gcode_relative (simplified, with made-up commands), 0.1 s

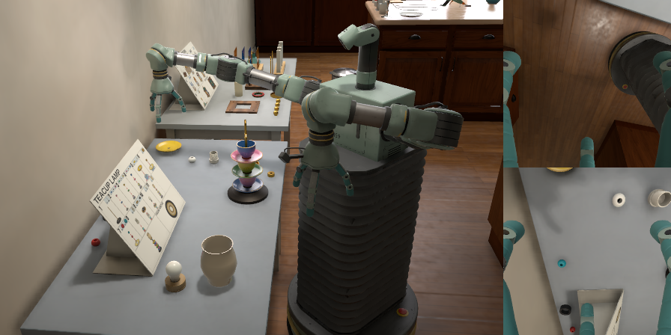R 408 -717 990, 0 0 -100, -21 98 0, 142, tips 0 -79 147, 68 40 147, -68 40 147. L 504 258 1071, 0 0 -100, 0 -100 0, 142, tips 0 82 147, 71 -41 147, -71 -41 147. Base. Camera 1276 984 1704, -54 -70 -47, -78 62 -3

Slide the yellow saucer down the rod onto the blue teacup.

T1 G91 G1 X0.3 Y0.7 Z0.5 A0.0 B0.0 C0.0 S142.1
T2 G91 G1 X0.2 Y0.9 Z-0.3
M100 (base) -6.9 -6.0 0.4
